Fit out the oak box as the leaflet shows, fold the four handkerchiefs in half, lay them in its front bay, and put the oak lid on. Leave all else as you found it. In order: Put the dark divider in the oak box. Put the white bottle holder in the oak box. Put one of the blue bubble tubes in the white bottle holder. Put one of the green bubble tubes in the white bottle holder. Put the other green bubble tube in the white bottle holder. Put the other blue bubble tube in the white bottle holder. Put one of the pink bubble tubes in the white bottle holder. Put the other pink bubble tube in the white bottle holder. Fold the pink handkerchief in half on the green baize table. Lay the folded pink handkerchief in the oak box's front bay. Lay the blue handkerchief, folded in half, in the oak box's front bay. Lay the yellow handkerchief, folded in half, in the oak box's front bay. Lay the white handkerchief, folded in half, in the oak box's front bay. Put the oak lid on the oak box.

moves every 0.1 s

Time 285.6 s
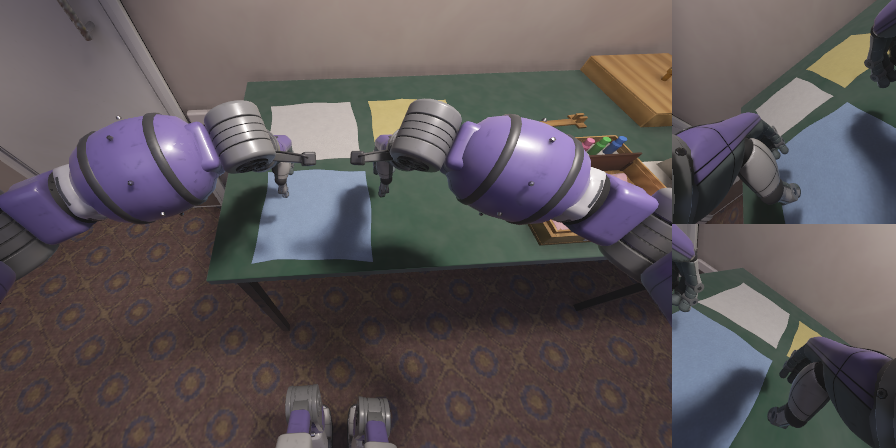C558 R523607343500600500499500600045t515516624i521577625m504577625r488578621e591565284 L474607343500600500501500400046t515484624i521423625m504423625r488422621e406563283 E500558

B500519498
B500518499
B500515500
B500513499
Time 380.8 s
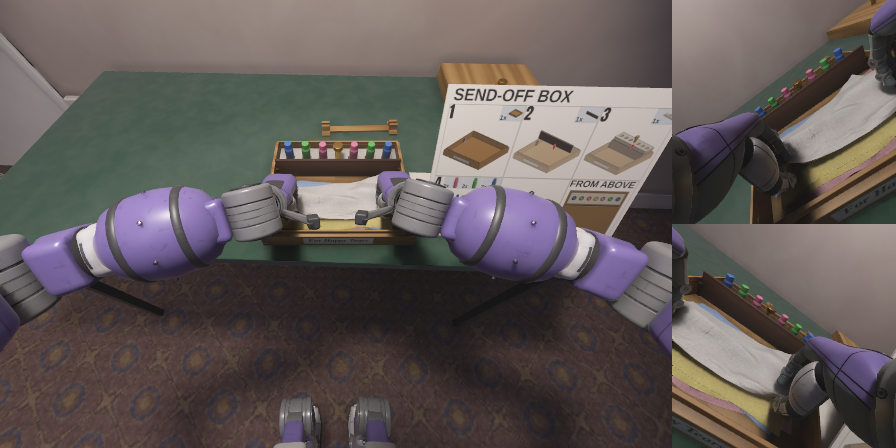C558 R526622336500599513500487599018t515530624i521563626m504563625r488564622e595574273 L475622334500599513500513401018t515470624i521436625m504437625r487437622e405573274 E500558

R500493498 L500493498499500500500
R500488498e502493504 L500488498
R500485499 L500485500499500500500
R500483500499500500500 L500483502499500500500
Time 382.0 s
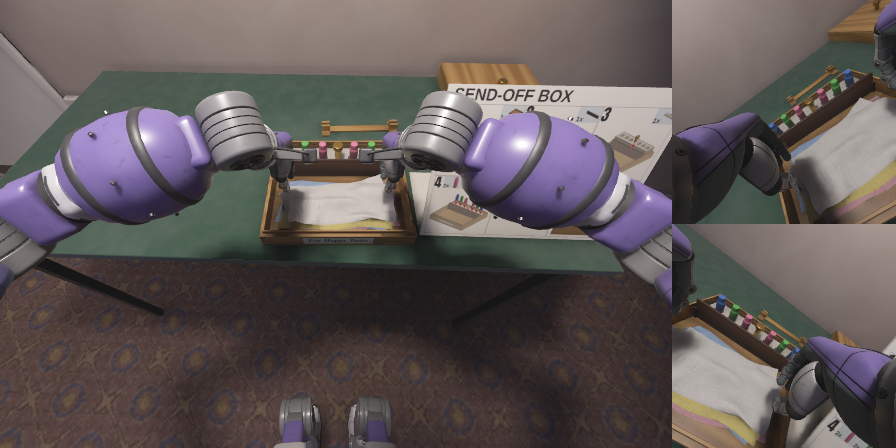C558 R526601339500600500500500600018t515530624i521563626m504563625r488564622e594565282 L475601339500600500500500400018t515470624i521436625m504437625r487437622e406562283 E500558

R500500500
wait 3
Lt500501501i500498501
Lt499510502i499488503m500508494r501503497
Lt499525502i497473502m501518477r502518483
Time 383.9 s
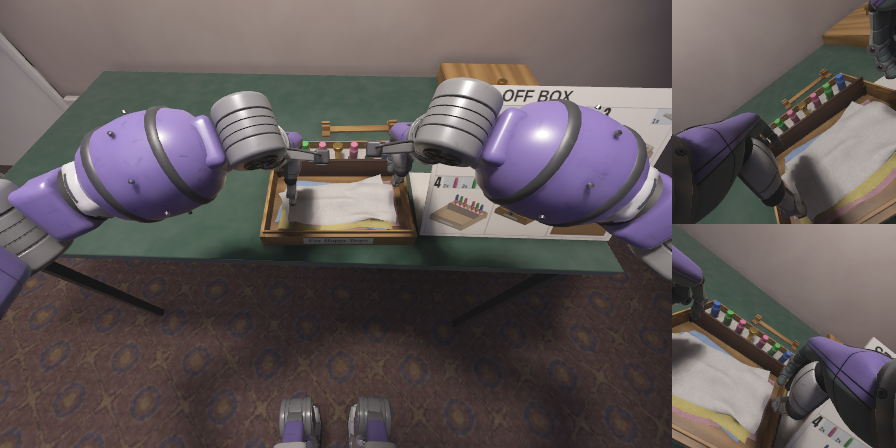C558 R529594337500600504502496600018t515530624i521563626m504563625r488564622e597561281 L480602339500600500496500400055t515502625i515407625m506457574r490460567e410564285 E500558

R512462489505502500500 L528501500500505500500t500496501i500505501r500500499
R516459489506502500500 L532501501501505500500t500500499i500500501
R519458489505502500500 L535502501501506500500t500499500i500499500
R523460491505503499500e517477492 L537503501500507500500e526501513
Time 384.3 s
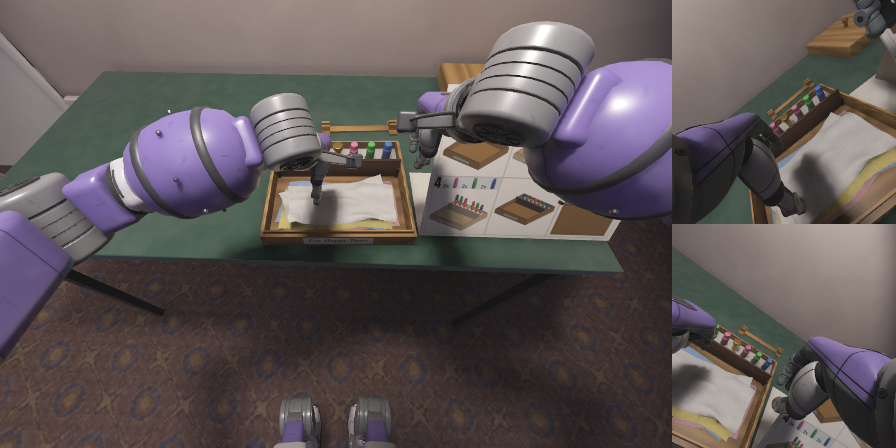C558 R535577332500599512504488599018t515530624i521563626m504563625r488564622e603555279 L494603339500600500488500401052t515499624i515408626m506457574r490460566e420566290 E500558

R527462494504504499500 L536504501500507500500e526500512
R532465496504504499500 L536507501500508499500e526502510
R535469498503504500500 L536510500500509499500
R537469500503504500500 L534512500500509500500
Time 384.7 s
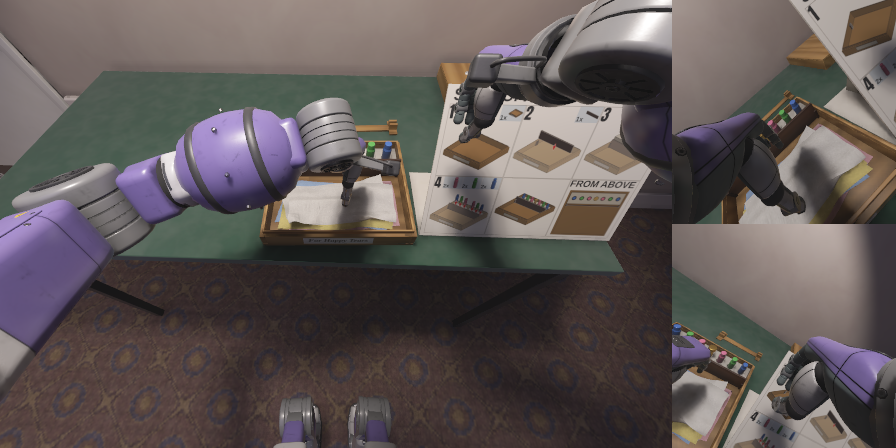C558 R548562330502598518510482598018t515530624i521563626m504563625r488564622e611546273 L509605339500600500477500403051t515498625i515408625m506457574r490460566e431566294 E500558

R537469500504504499500 L533513500501509500500
R535471500504504499500 L528514500501509500500
R533473500503504499500 L524513500500508499500
R528477500502503500500 L520511501500506499500
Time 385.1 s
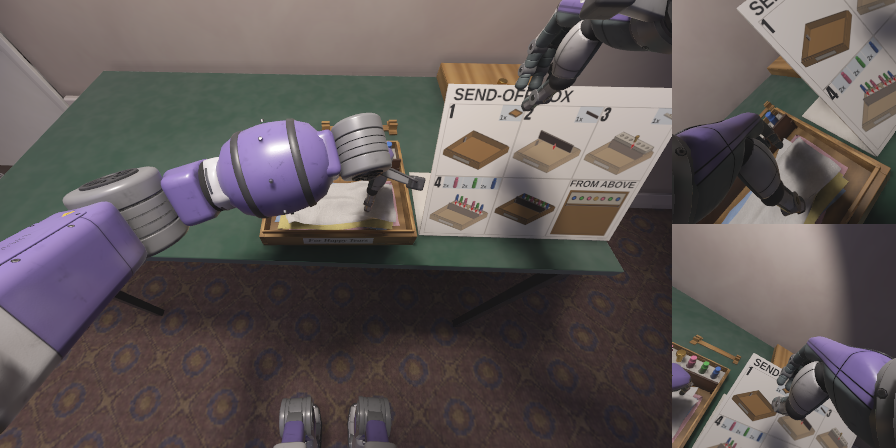C558 R563549331504597523515477596018t515530624i521563626m504563625r488564622e618539263 L521611340500600500465500406051t515498625i515408625m506457574r490460566e440569295 E500558

R522482500502503500500 L517509500500505500500
R516487500502502500500 L512506500500504500500
R511491500 L508504500
R505496500501501500500 L504502500500501500500
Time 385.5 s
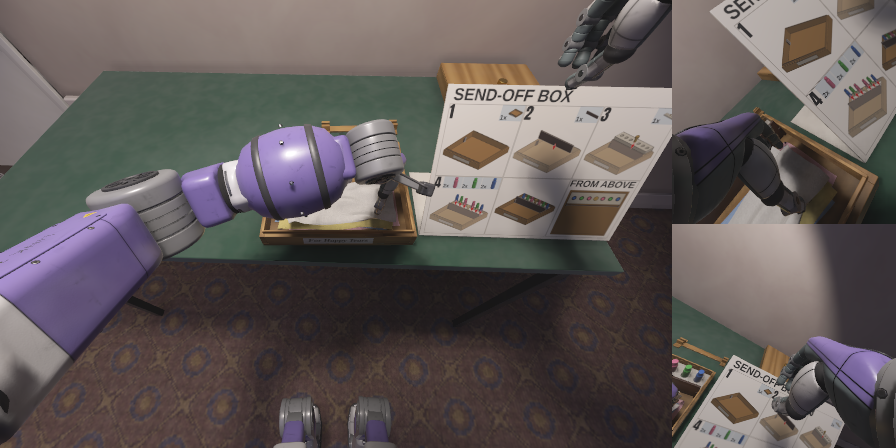C558 R570543331505597525518474595018t515530624i521563626m504563625r488564622e621536258 L527614340500600500460500408051t515498625i515408625m506457574r490460566e444570296 E500558

hold
hold
hold
R500500500 L499507500501499499500e498500499
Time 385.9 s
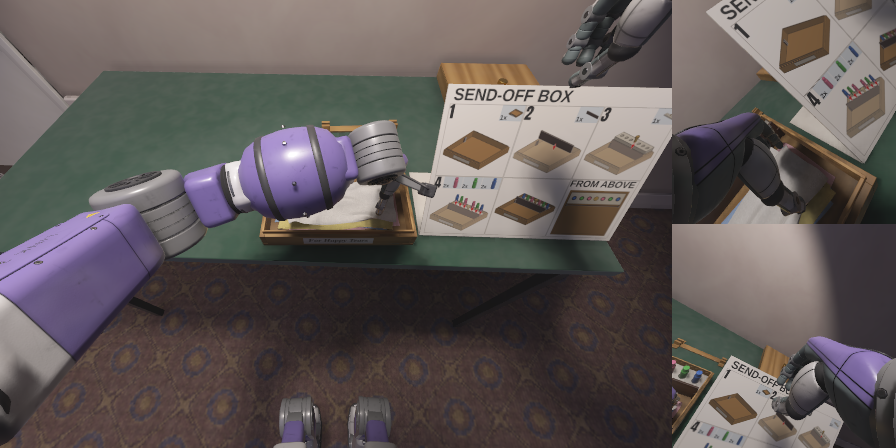C558 R571543331505597526519474595018t515530624i521563626m504563625r488564622e621535257 L527614340500600500459500409051t515498625i515408625m506457574r490460566e444570296 E500558

L500513500
L500518501502498499500
L501518500502498499500
L501515500501498499500
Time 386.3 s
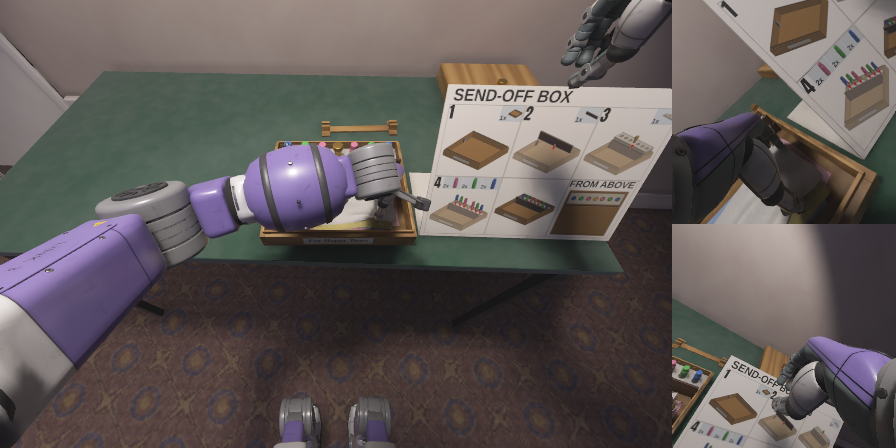C558 R571543331505597526519474595018t515530624i521563626m504563625r488564622e621536257 L527622340501600502462503408051t515498625i515408625m506457574r490460566e444572294 E500558

L500510500
L500508500
L500507500
L500506500
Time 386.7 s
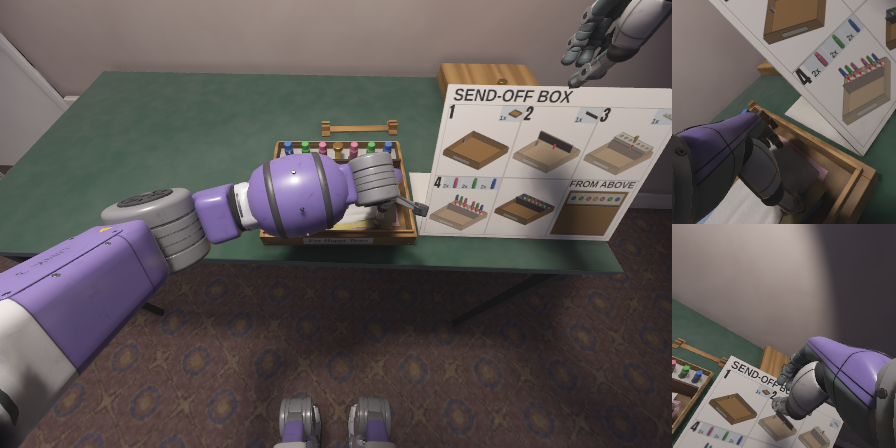C558 R571543331505597526519474595018t515530624i521563626m504563625r488564622e621536257 L527625340502600502463503407051t515498625i515408625m506457574r490460566e445574293 E500558

L500506500
hold
hold
hold
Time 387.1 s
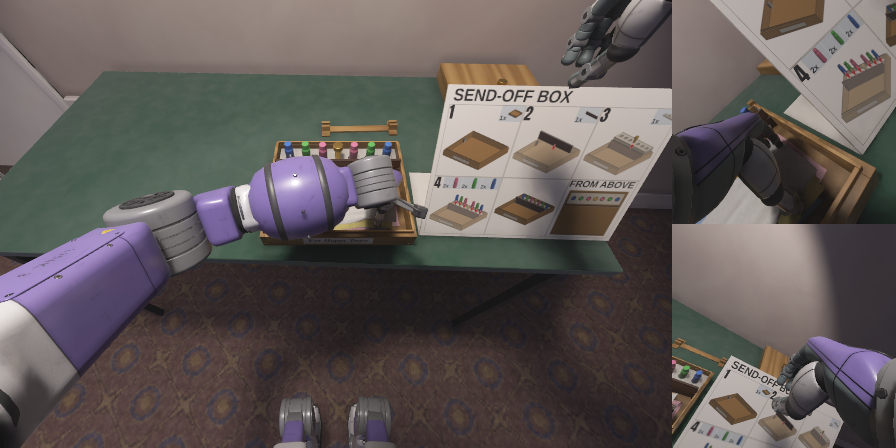C558 R571543331505597526519474595018t515530624i521563626m504563625r488564622e621536257 L527626340502600503463503407052t515499625i515407625m506457574r490460566e445575292 E500558

L499501502500498500500t500502499i500499500
L499501503500497500500t500508499i500493500
L500501503500496500500t500509499i500492500
L500501504500496500500t500508500i500493500
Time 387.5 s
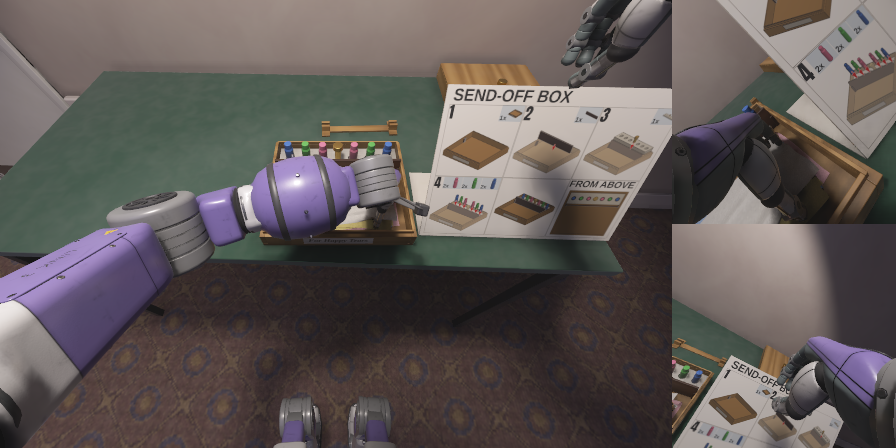C558 R571543331505597526519474595018t515530624i521563626m504563625r488564622e621535257 L527626341501600502467503406063t515506624i515399625m506457574r490460566e446575292 E500558

L500501503500497500500t500505500i500498500
L499500503500497500500
Lt501500500i500501500
Lt500499500
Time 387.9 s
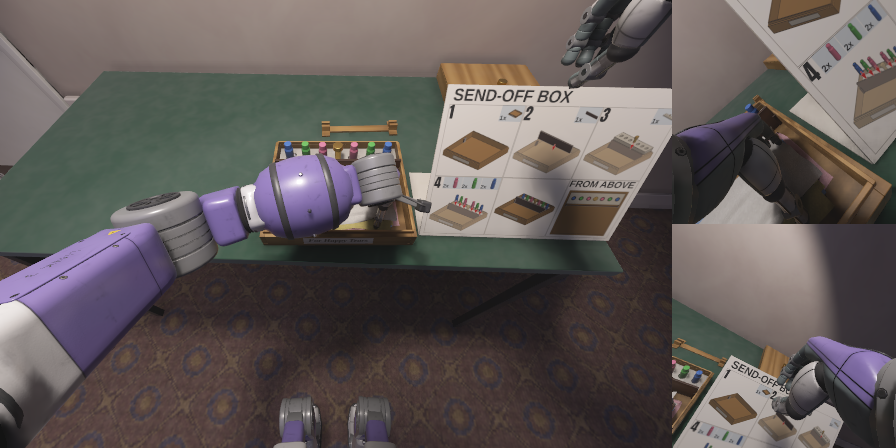C558 R571543331505597526519474595018t515530624i521563626m504563625r488564622e621535257 L527626342501600502470503405066t515510624i515400625m506457574r490460566e447575292 E500558

Lt500498500i500501500
Lt500497500i500501500
hold
Lt500497500
hold
Lt499498501
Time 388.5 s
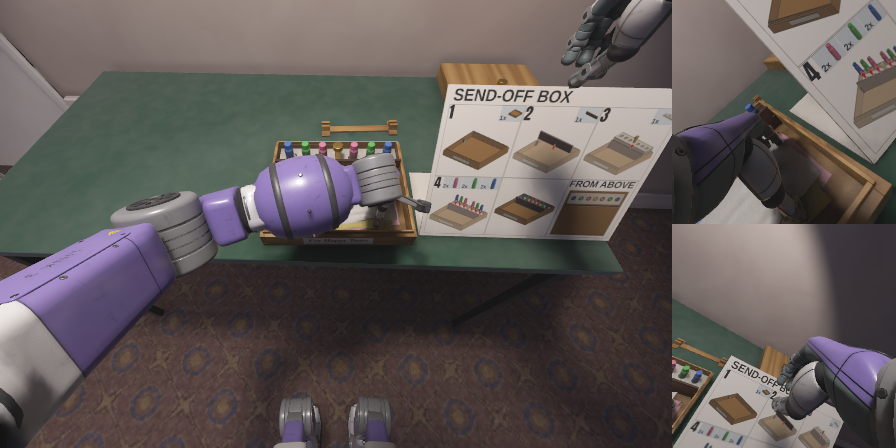C558 R571543331505597526519474595018t515530624i521563626m504563625r488564622e621536257 L527626342501600502470503405062t515506624i515401625m506457574r490460566e447575292 E500558

hold
hold
hold
L500497500t500498500
L500493500
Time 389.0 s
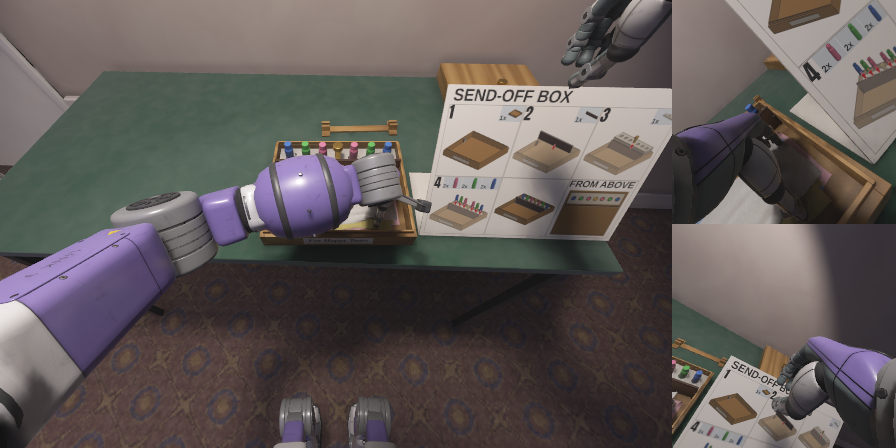C558 R571543331505597526519474595018t515530624i521563626m504563625r488564622e621536257 L527626342501600502470503405062t515506625i515401625m506457574r490460566e447575292 E500558

L500490500t500499500
L499489499t500501500
L498488498499499500500
L496485496t500501500e495492505
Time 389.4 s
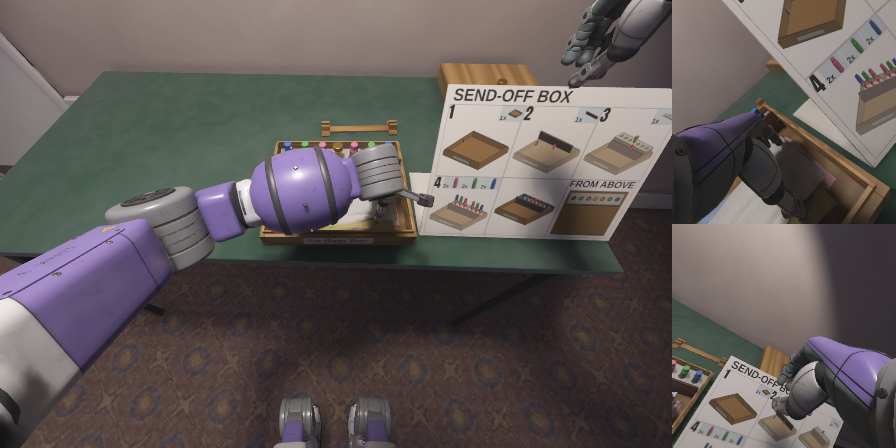C558 R571543331505597526519474595018t515530624i521563626m504563625r488564622e621535257 L526621342501600502471502404061t515505625i515401625m506457574r490460566e446574293 E500558

L494482495499498501500
L493481494499498501500
L494484495499498500500
L496489497499499500500
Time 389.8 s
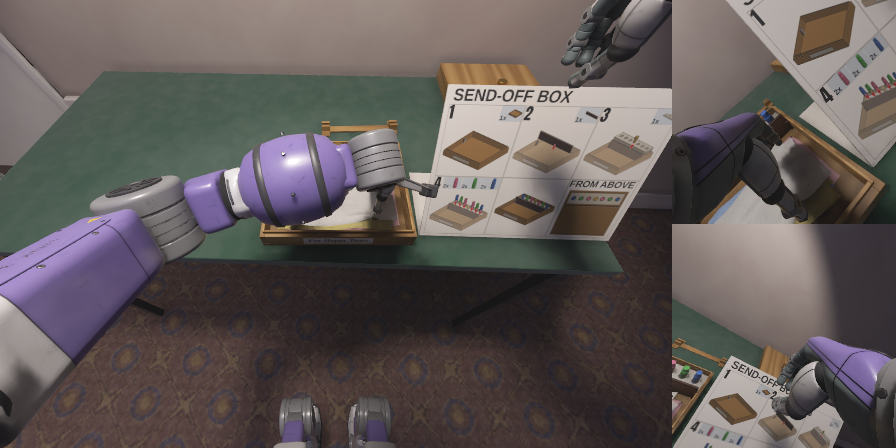C558 R571543331505597526519474595018t515530624i521563626m504563625r488564622e621535257 L524614339501600501473501404061t515505625i515401625m506457574r490460566e444571295 E500558

L498494498
hold
hold
hold
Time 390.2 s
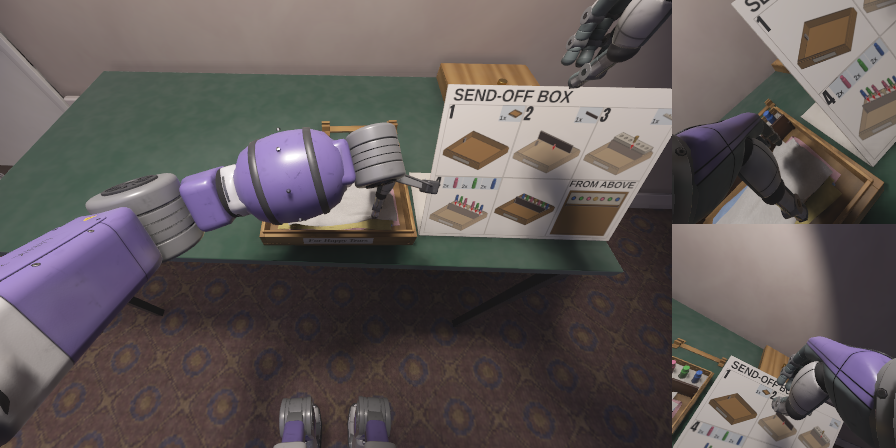C558 R571543331505597526519474595018t515530624i521563626m504563625r488564622e621535257 L523612339501600500473500404061t515505625i515401625m506457574r490460566e443570295 E500558

L502505501497505502500
L505510502493510503500
L506512502491512504500
L506511501492512503500
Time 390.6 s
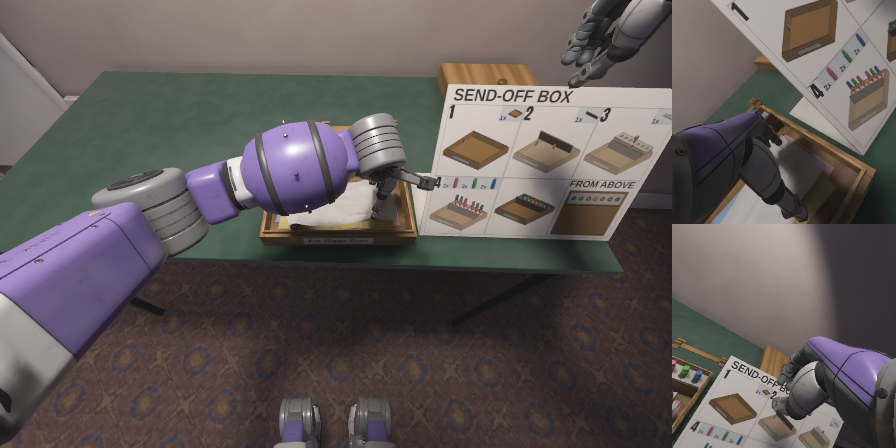C558 R571543331505597526519474595018t515530624i521563626m504563625r488564622e621536257 L525616339495599491461490409061t515505625i515401625m506457574r490460566e445569296 E500558

L504511501495509502500
L502510500497505501500
L501510500
L500509500
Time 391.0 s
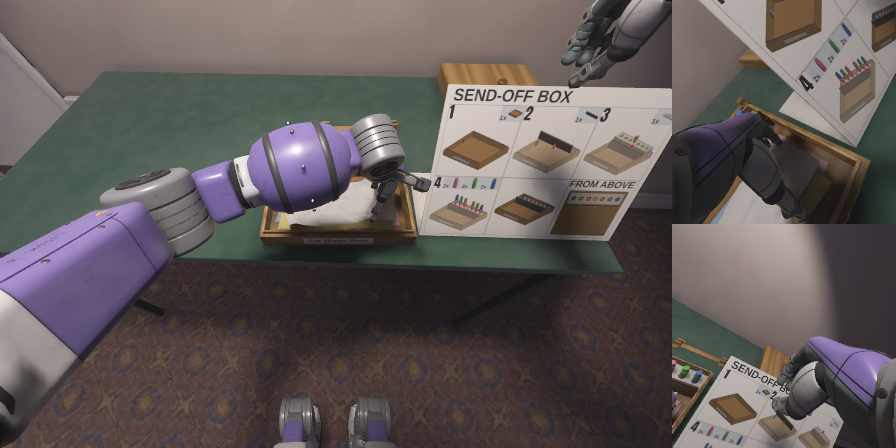C558 R571543331505597526519474595018t515530624i521563626m504563625r488564622e621535257 L526620339493599487455485412061t515505625i515401625m506457574r490460566e447569296 E500558

L500509500
L500508500
L499506502
L498504505
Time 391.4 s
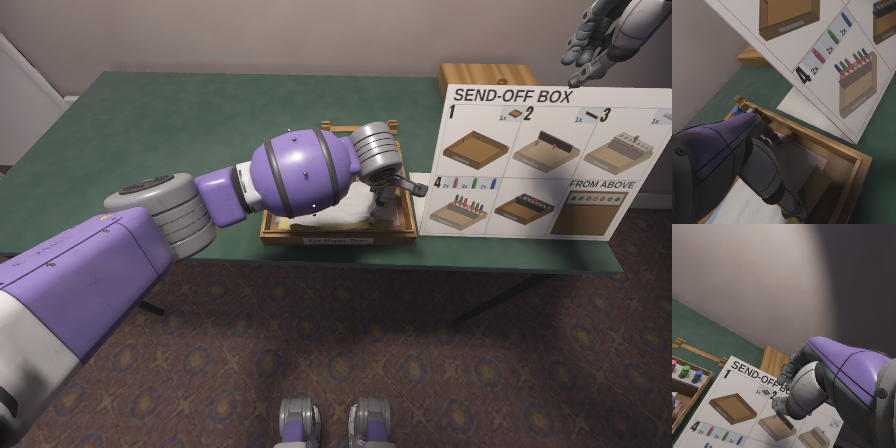C558 R571543331505597526519474595018t515530624i521563626m504563625r488564622e621536257 L526623340493599487455486412061t515505625i515401625m506457574r490460566e448571295 E500558

L498502506
L499500506
L499500507
L498500507
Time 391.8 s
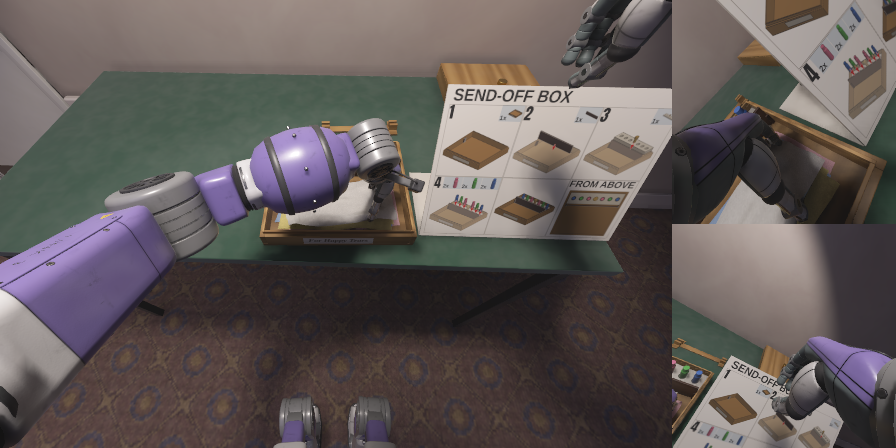C558 R571543331505597526519474595018t515530624i521563626m504563625r488564622e621535257 L525624342493599487455486412061t515505625i515401625m506457574r490460566e448570296 E500558

L498500506
L498499506
L498499507e500495503
L499499507
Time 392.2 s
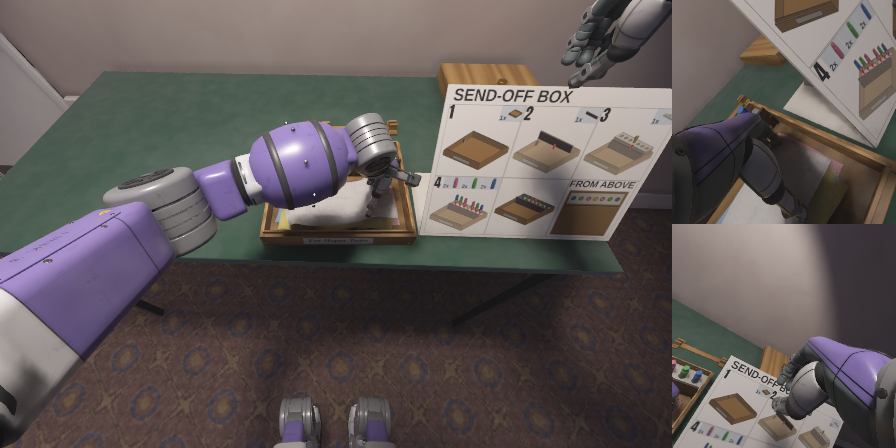C558 R571543331505597526519474595018t515530624i521563626m504563625r488564622e621536257 L524623345494599487455486412061t515505625i515401625m506457574r490460566e448569296 E500558

L499497505
L499493502
L499490500
L499489499501499500500
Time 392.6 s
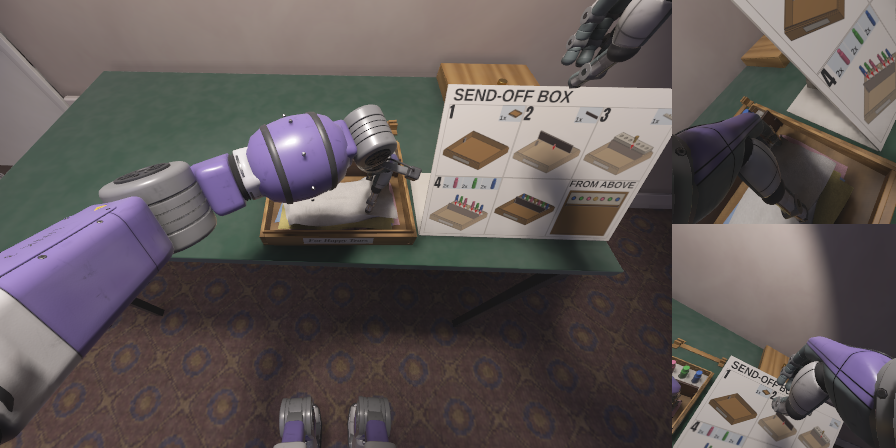C558 R571543331505597526519474595018t515530624i521563626m504563625r488564622e621535257 L524620346493599487455486412061t515505625i515401625m506457574r490460566e448568297 E500558

L498488495503496499500
L496487491505492498500
L493486487506489497500
L493484485507488497500
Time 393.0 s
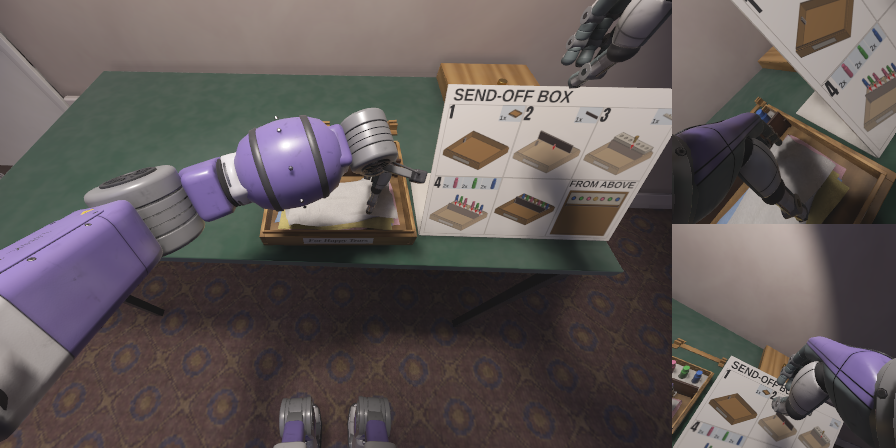C558 R571543331505597526519474595018t515530624i521563626m504563625r488564622e621535257 L522615342498600495466494406061t515505625i515401625m506457574r490460566e444569296 E500558

L494487487506490498500
L496491491504493499500
L498496496502496500500
hold
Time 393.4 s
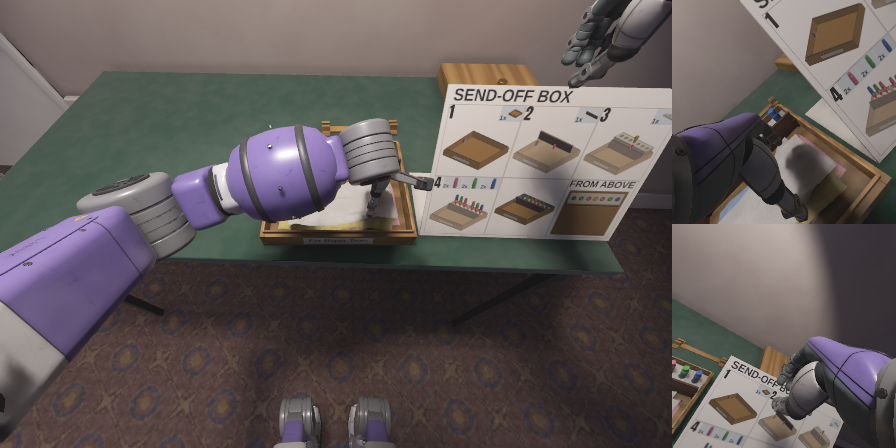C558 R571543331505597526519474595018t515530624i521563626m504563625r488564622e621535257 L521611339500600500475500403061t515505625i515401625m506457574r490460566e441570295 E500558

L500500500500500500500
hold
L501501500499501500500
L504505502497505501500
L508510504494510502500e506494505
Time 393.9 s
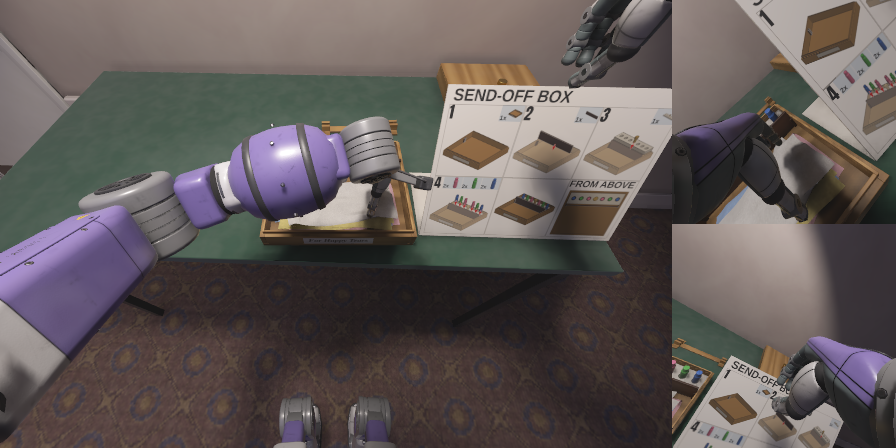C558 R571543331505597526519474595018t515530624i521563626m504563625r488564622e621535257 L522613339499600497470497405061t515505625i515401625m506457574r490460566e442570295 E500558

L511513505492513503500
L511514505492514503500
L508513503494510502500
L504511502497505501500
